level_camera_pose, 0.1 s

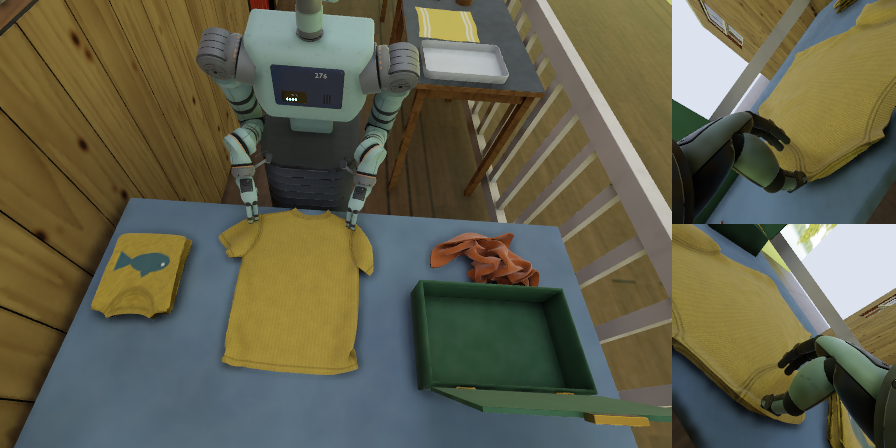R -202 839 557, -1 99 -17, 20 -17 -97, 40, tips 12 13 104, 18 66 105, 3 66 105. L 94 845 546, 0 98 -18, 26 18 95, 40, tips 12 -13 104, 18 -66 105, 3 -66 105. Base. Camera 1697, 4 85 53, 100 -5 0
R449710389499599483520483403040t500500500i500500500m500500500 L524711386500598482526518595040t500500500i500500500m500500500 B500500500

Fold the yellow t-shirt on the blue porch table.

R450710389499599483520483403042t500498500i500502500m500502500 L524711386500598482526518595042t500502500i500498500m500498500
